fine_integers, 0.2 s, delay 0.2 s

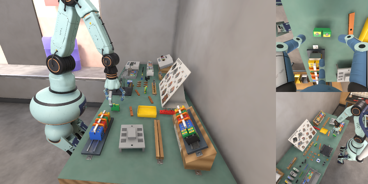R 287 -116 911, 0 0 -100, 76 -65 0, 90, tips 0 -53 147, 46 26 147, -46 26 147. Base. Camera 369 -856 1328, 8 90 -44, 100 -8 1
28669,-11590,91129,28513,13136,-16,8955,0,-5298,14666,4557,2601,14672,-4587,2629,14670,0,0,0

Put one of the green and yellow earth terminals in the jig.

28669,-11504,89320,28613,12888,145,7176,0,-4098,14666,3557,2001,14672,-3587,2029,14670,-11,6,-2
